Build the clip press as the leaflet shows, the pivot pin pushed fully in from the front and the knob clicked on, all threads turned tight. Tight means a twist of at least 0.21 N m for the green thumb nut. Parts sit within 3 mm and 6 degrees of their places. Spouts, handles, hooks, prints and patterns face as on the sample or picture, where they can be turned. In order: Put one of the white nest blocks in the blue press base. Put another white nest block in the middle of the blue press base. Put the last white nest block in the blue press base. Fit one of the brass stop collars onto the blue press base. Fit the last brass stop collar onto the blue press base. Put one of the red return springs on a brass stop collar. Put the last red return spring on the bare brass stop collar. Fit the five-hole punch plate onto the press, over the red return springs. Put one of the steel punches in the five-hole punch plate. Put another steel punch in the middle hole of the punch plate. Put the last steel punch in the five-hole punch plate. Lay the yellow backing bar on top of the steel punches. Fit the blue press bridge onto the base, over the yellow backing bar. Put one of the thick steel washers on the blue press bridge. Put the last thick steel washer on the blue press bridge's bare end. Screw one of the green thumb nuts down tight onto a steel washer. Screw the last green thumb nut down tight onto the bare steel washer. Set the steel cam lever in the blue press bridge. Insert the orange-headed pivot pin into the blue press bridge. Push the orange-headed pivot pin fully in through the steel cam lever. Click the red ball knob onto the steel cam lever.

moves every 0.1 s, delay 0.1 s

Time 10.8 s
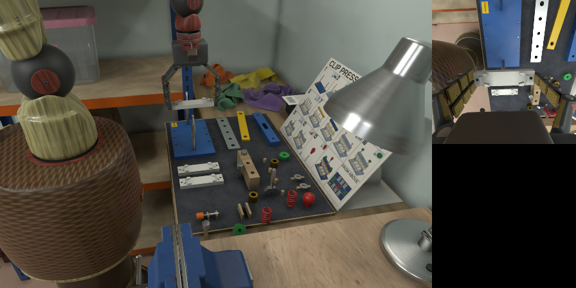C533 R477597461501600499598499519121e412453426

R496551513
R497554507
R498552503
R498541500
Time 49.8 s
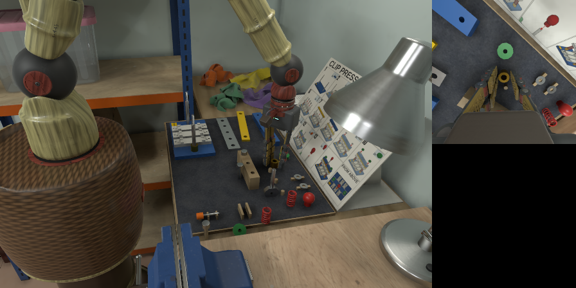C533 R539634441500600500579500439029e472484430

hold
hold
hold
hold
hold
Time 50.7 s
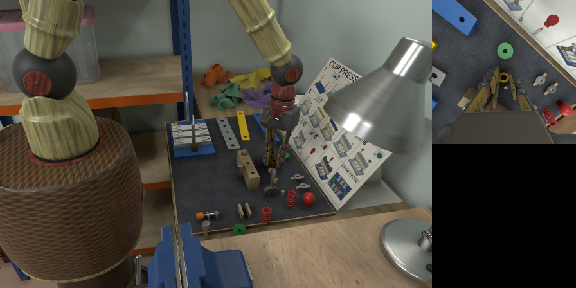C533 R539634441500600500579500439022e472484430

hold
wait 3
R499497499
hold
hold
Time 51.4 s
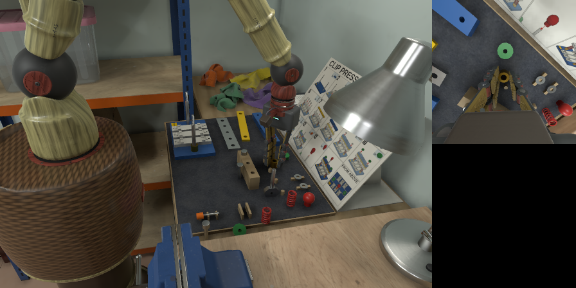C533 R539634441500600500579500439021e471484430

hold
R499489499
R497480501
R489472508500498500500
R477473517500495500500
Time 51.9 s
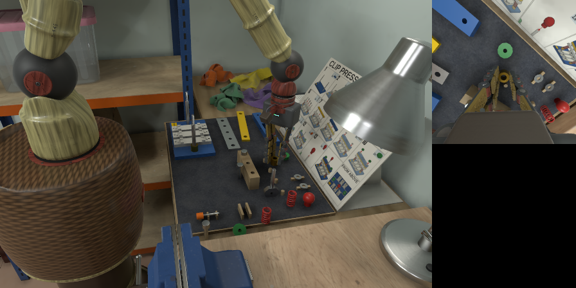C533 R539629442501600500579500439021e467480430

R468473526500491500500
R462476531500487501500
R460477533500485501500
R460478532500484501500
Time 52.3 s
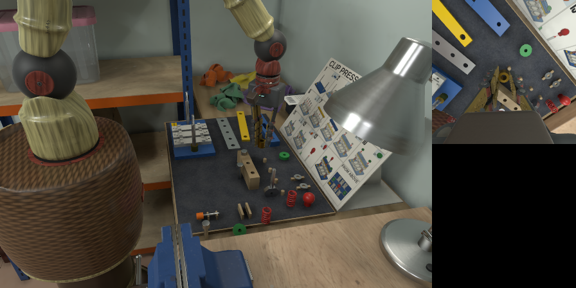C533 R525619453501600499587499451021e454471435

R460478532501484501500
R460478532501484501500
R460478533501485501500
R460478533500485501500
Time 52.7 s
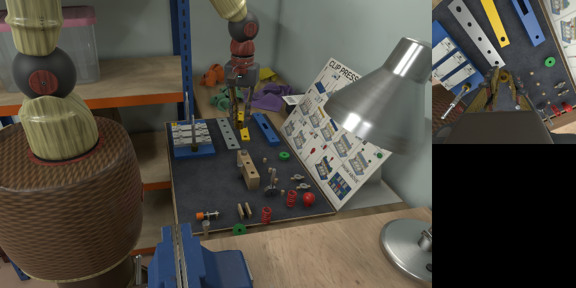C533 R509611466501600500596499471021e440464438

R460478532500485501500
R460477532501484501500
R460477533501484501500
R459477533501484501500
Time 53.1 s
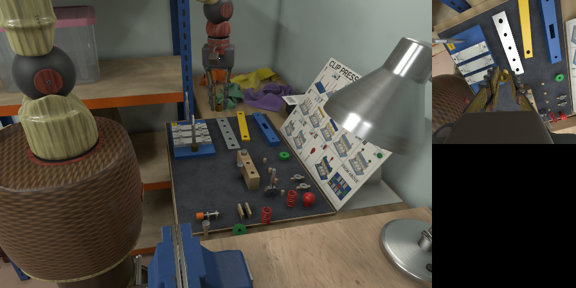C533 R495603478501600499599499489021e431460439

R460477533500484501500
R460478532500485502500
R464482530501488501500
R468488526501492501500
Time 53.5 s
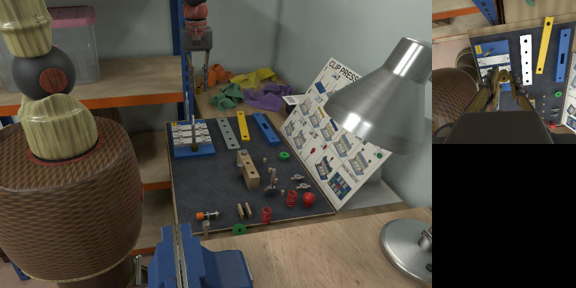C533 R479595492501600499599499511021e420456438

R478498517501496501500
R488505509
R496506502
hold
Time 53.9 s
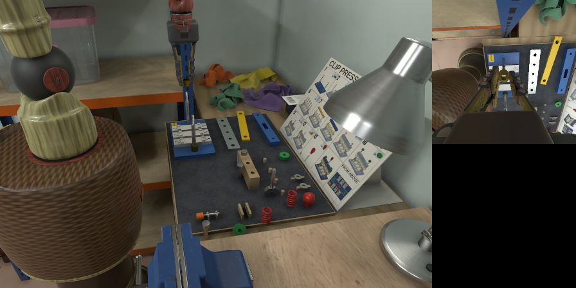C533 R469593499501600500598499519021e416456439

hold
R499498499
R499500500
R499505500
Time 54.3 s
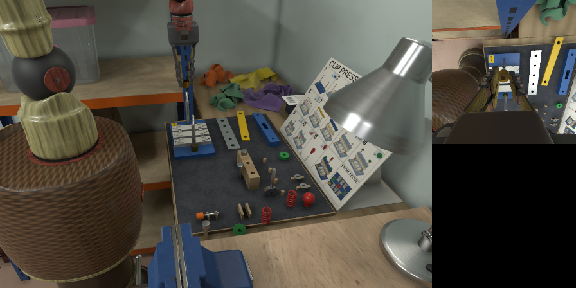C533 R470594500500600500598500519021e417456440

R499512500
R499518500
R499521500
R499519499
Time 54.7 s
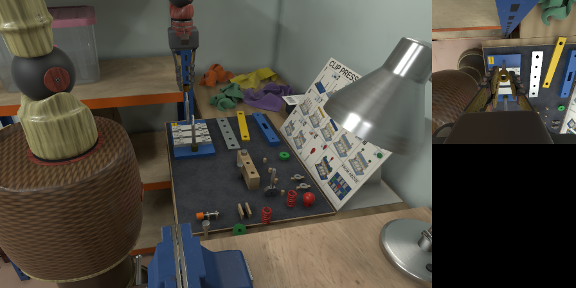C533 R470599500500600500598500519021e419457442

R500515498
R499508498
hold
hold
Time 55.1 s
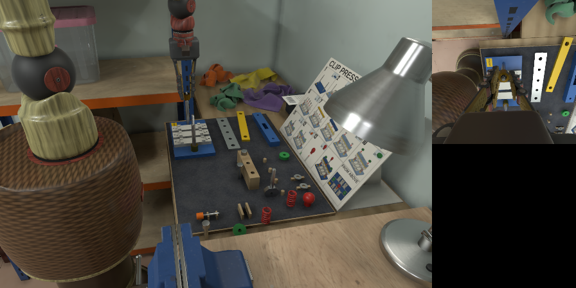C533 R470606500500600500598500519021e422460446

hold
hold
R500500499
R500502499
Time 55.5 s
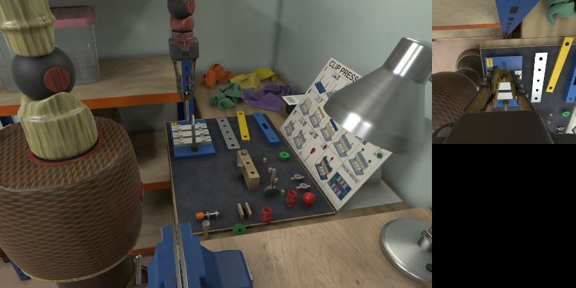C533 R469606500500600500598500519021e422460446

R499502499
R499502499
R499502499
R499503499
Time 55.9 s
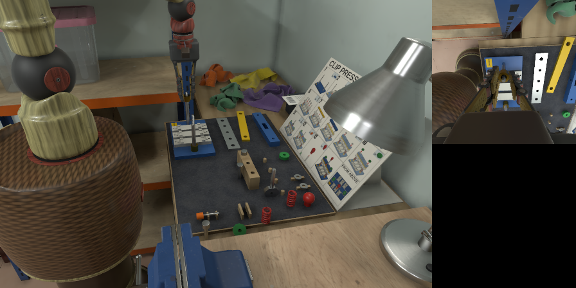C533 R470608500500600500598500519021e423460447

hold
hold
hold
R499507499
R499518499
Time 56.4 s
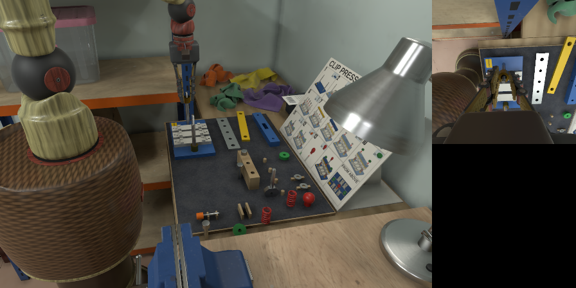C533 R470609500500600500598500519021e424461448

R499528499
R500531500
R499532500
R499530500500500500512
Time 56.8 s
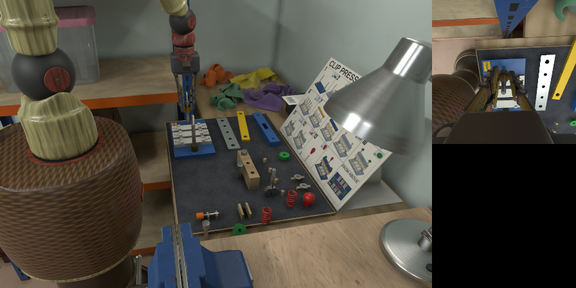C533 R470619500500600500598500519021e428465453

R499524500
R499517500
R499507500
hold
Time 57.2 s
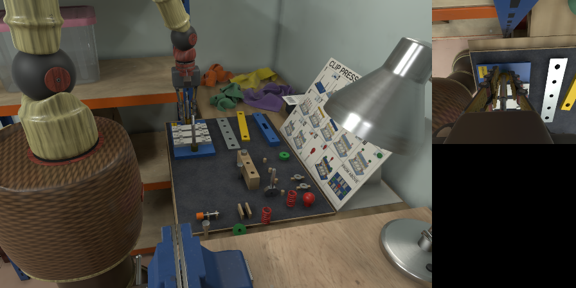C533 R470630500500600499598500519021e434471459

hold
hold
R500498498
hold
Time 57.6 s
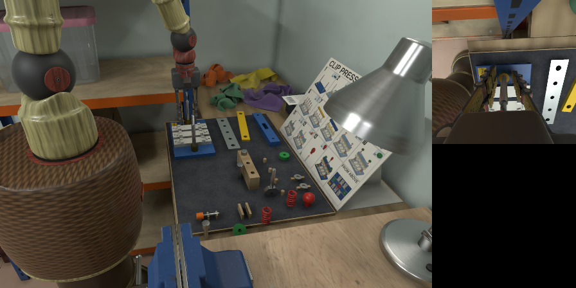C533 R469631500500600500598500519033e434471459

hold
hold
R500489493
R501478487500499500503
R503463479
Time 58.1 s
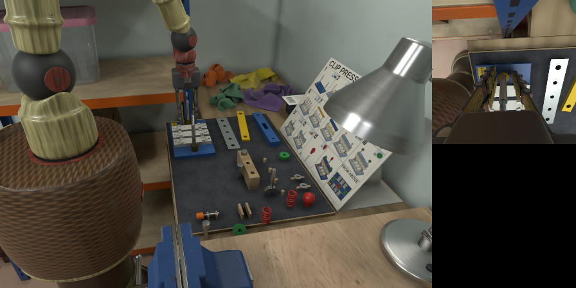C533 R470630499500600499598500519033e433470458

R504455473500499500500
R507452469500497500500
R511455465500495500500
R517461461499493500500
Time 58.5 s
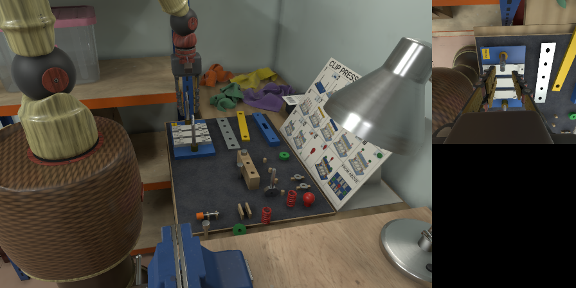C533 R472611488500600501598500522036e423459440

R522468458499492500500
R528478456499491500500
R532486454499491500500
R535494453499491500500
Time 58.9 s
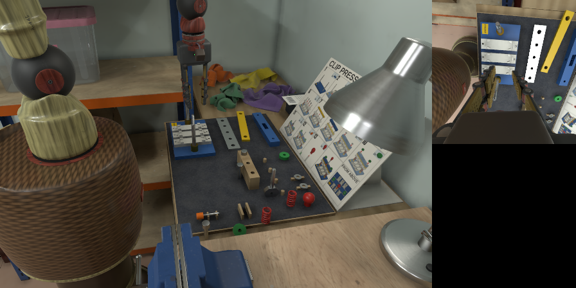C533 R481600474500600501595500532036e419456432

R537499454499491500500
R537502454499491499500
R538502455499491499500
R537502454498491499500
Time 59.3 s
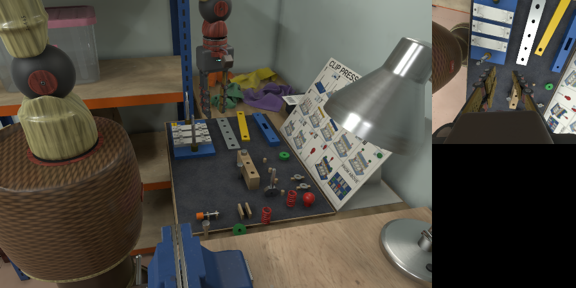C533 R496600456499600501590500543036e425457429

R538501454498492499500
R537502454499492499500
R537502454499491499500
R537502454499491499500
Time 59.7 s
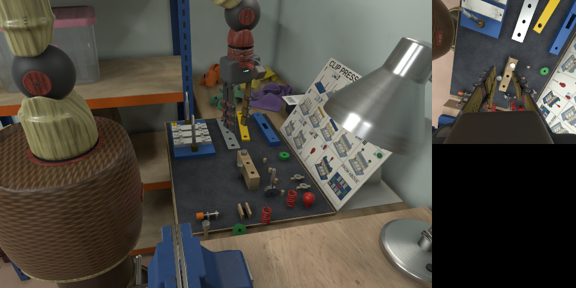C533 R511601438500600501584500554036e435459425

R538502454499491499500
R537503455499491499500
R537505455499491499500
R536511456499491499500
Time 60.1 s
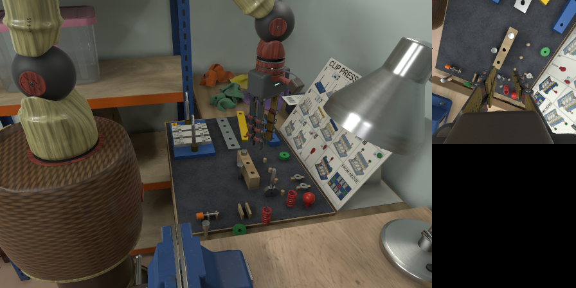C533 R527602420500600501577500564036e447464419

R534519459499492500500
R527531467499493500500
R520540476499494499500
R510538487
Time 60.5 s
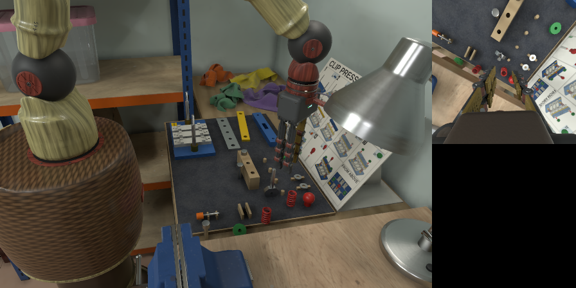C533 R542612402499600500568500573036e464475411

R504528495
R500514500500499499500
hold
R499499500
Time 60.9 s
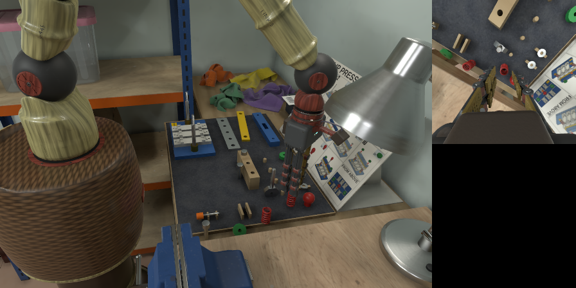C533 R543622400500600500566500575036e468479409

hold
hold
hold
R500499501
hold
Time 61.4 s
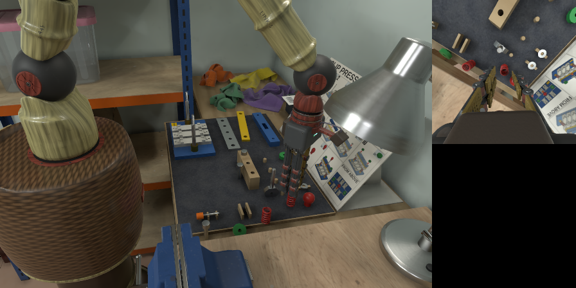C533 R543622400500600500566500575036e468479409

R499498501
R499498501
hold
hold
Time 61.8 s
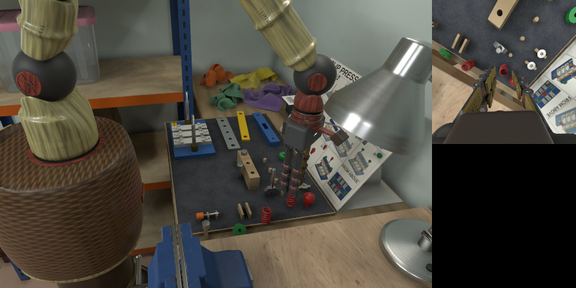C533 R544622401500600500566500575036e468479410

R499505500
R499512500
R499518500
R499518500500500500474
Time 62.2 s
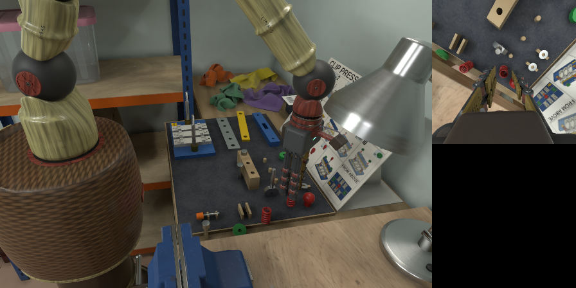C533 R544626401500600500566500575036e469481409

R498515500
R499510500
hold
hold
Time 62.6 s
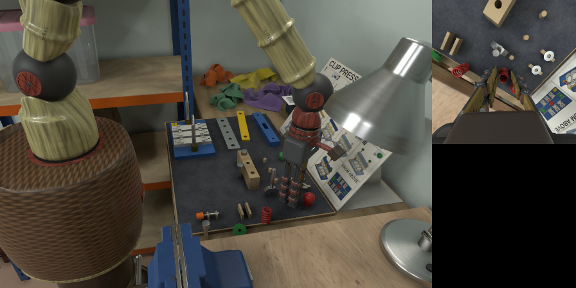C533 R544632400500600500566500575029e473484409

hold
hold
hold
hold
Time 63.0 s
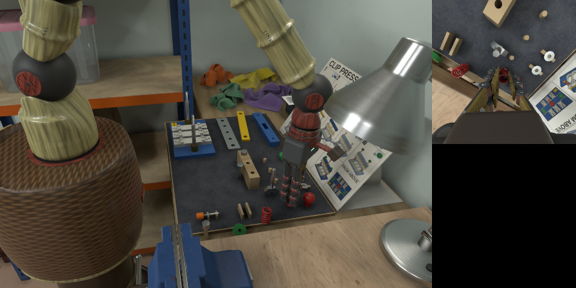C533 R544632400500600500566500575019e473484409

R499488500
R498475501500501499500
R495458503500503499500
R491450506500505500500
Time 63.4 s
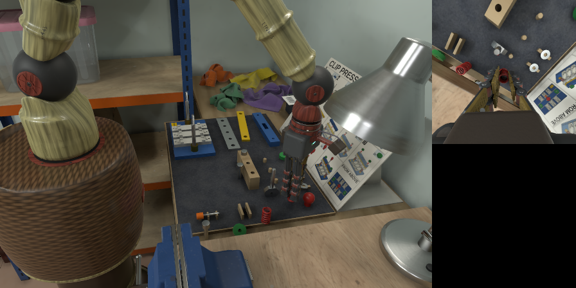C533 R543624401501600500568499574019e468479410

R485446512500508501500
R479449518500510501500
R472456525500511501500
R466463529500511501500
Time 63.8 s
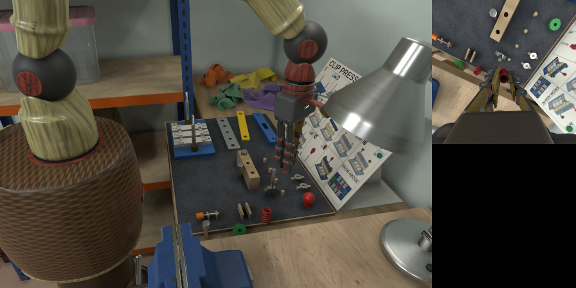C533 R535604407501600500576499564019e453467414

R462471533500512501500
R459477535501512501500
R457484537501511501500
R457488537501511501500
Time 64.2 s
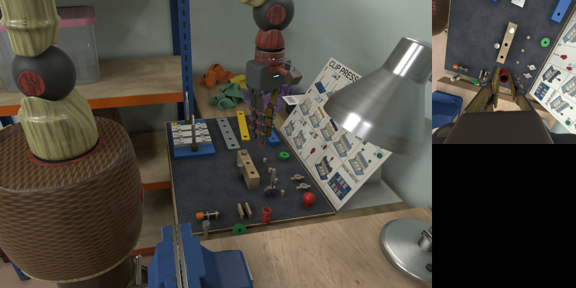C533 R522595419501600500585499553019e440461418

R456491538500511501500
R456493538501511501500
R455494538501511501500
R455493537501512501500
